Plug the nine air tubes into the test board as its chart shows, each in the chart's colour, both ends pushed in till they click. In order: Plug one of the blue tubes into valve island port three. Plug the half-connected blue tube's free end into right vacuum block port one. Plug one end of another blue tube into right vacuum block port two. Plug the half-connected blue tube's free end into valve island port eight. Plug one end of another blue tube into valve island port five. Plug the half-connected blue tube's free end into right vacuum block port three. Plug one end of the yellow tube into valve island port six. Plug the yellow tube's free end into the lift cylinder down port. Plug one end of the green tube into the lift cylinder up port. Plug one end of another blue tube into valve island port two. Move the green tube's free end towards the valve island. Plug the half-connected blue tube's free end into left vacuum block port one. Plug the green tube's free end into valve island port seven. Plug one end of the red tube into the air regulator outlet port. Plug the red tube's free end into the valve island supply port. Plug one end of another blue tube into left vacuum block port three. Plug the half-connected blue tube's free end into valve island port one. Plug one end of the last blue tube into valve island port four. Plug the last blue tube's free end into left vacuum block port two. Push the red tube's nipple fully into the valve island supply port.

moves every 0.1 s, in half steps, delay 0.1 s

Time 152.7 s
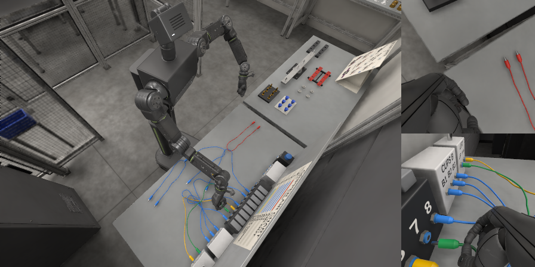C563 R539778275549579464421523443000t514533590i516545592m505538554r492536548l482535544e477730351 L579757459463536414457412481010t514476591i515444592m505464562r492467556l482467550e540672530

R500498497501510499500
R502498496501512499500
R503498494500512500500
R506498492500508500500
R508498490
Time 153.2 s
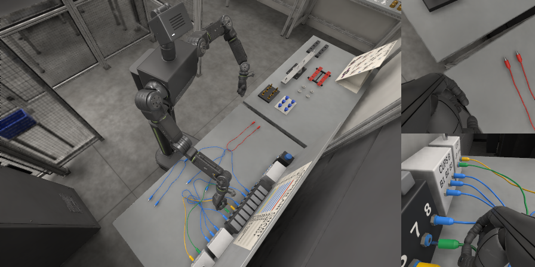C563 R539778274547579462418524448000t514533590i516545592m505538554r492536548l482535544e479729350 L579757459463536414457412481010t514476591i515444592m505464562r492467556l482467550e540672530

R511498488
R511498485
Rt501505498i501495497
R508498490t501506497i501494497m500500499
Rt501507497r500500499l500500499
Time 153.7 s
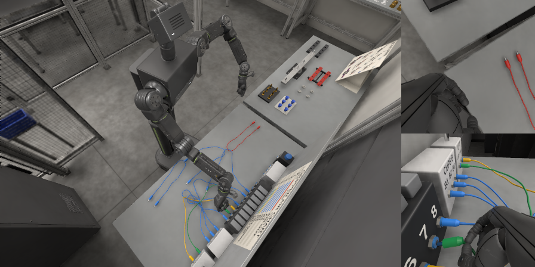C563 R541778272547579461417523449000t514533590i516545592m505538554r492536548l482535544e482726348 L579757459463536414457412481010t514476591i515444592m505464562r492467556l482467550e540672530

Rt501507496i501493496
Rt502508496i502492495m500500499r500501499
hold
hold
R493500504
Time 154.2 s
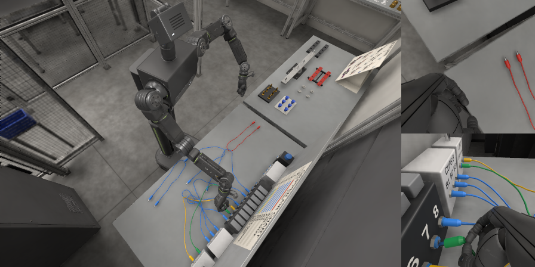C563 R542778272547579461417523449000t514533590i516545592m506538553r492536547l482535543e483726348 L579757459463536414457412481010t514476591i515444592m505464562r492467556l482467550e540672530

R487500509
R487500509
hold
Rt501506497i501494496
R496500501t501503499i501496498
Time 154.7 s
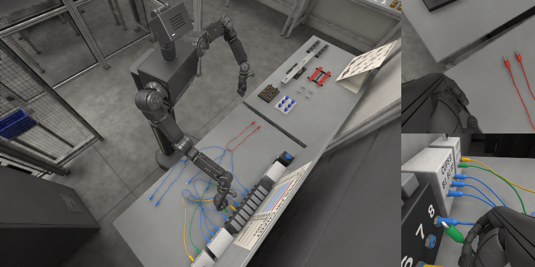C563 R540778273547579461417524449000t514533590i516545592m506538553r492536547l482535543e481727349 L579757459463536414457412481010t514476591i515444592m505464562r492467556l482467550e540672530

Rm500500501l500500501
Rr500499501
Rt501504498
Rm500500501
hold
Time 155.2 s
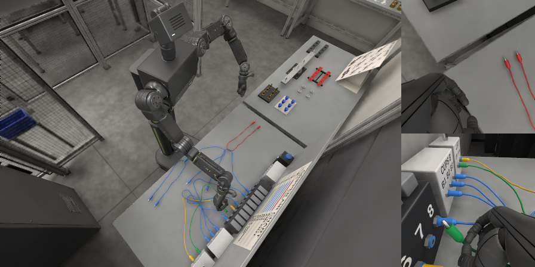C563 R540778273547579461417524449000t514533590i516545592m505538554r492535548l481535544e481728349 L579757459463536414457412481010t514476591i515444592m505464562r492467556l482467550e540672530

R496500498
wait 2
R497500500
R497498500506498503500
R497498500515494511500
R497496500522488518500
R497496500526486523500
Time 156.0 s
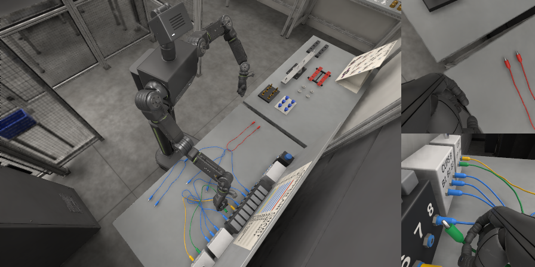C563 R540778273545582465418523448000t514533590i516545592m505538554r492535548l481535544e481727349 L579757459463536414457412481010t514476591i515444592m505464562r492467556l482467550e540672530

R496496501529486523500
R494494500529486523500
R494494497529486523500
R494494497529484523500e542456475
R496496498527484524500e552448480
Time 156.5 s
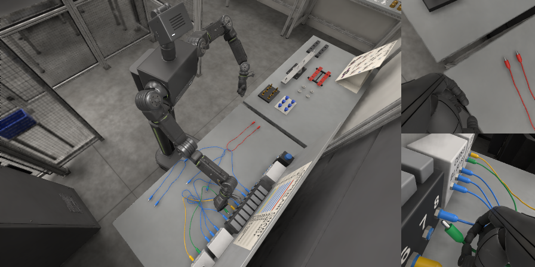C563 R539778274533593486420520444000t514533590i516545592m505538554r492535548l481535544e486722343 L579757459463536414457412481010t514476591i515444592m505464562r492467556l482467550e540672530

R497496503529484523500e556440479
R498496504527484524500t501505498i501494497
R500496503529484523500t501506497i501494496m500500499r500501499
R497496503524486521500t501507497i501493496l500500499
R494494503518492514500t501508496i501492495
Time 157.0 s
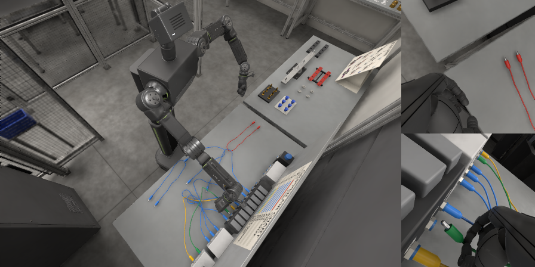C563 R539778275517598508423519439000t514533590i517545592m505538554r492536548l481535544e496710337 L579757459463536414457412481010t514476591i515444592m505464562r492467556l482467550e540672530

R493494504510496508500t501509495i501491494m500500499
Re505482487
Rt501506497i500494496
Rt501504498i501496497
Rm500500501l501500501
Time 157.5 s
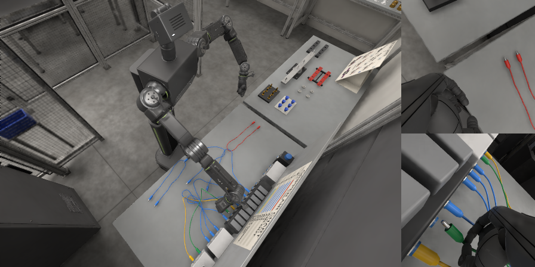C563 R539777275512598514424518438000t514533590i516545592m506538553r492536547l481535543e499699330 L579757459463536414457412481010t514476591i515444592m505464562r492467556l482467550e540672530

Rr500499501
R503494503500498497500
R511486509497496494500m500500501e509534546
R484490518499498499500e516558583
R456496526500502503500i500494497e516564599
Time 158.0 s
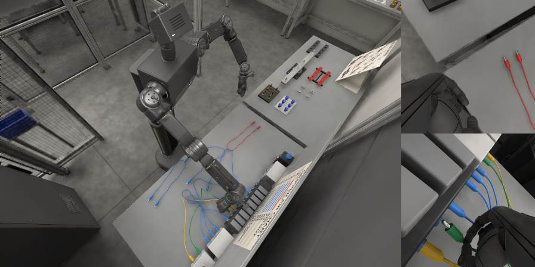C563 R541776276514598514426520436000t515533590i517545592m505538554r492535548l482535544e499701332 L579757459463536414457412481010t514476591i515444592m505464562r492467556l482467550e540672530

R436500534t501505497e515556600
R440496538501504504500t501506497i501493496m500500499r500501499l500500499e514542593
R455494530t501507496i501492495e511526569
R471496518t501508496i501491495
Rt501509495i501491494m500500499
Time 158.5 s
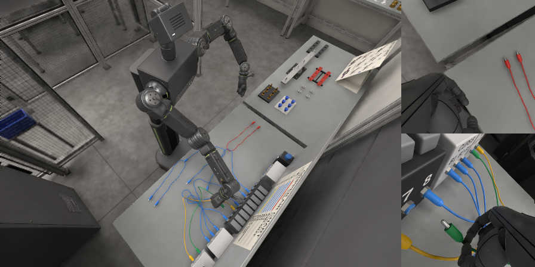C563 R532775282513598514424520438000t514533590i516545592m506538554r492536548l482535543e502712352 L579757459463536414457412481010t514476591i515444592m505464562r492467556l482467550e540672530

Rt502508496i502492495
R496500501500500503500t501505498i500495497
Rt501504498i501496497
Rm500500501l500500501
Rr500499501
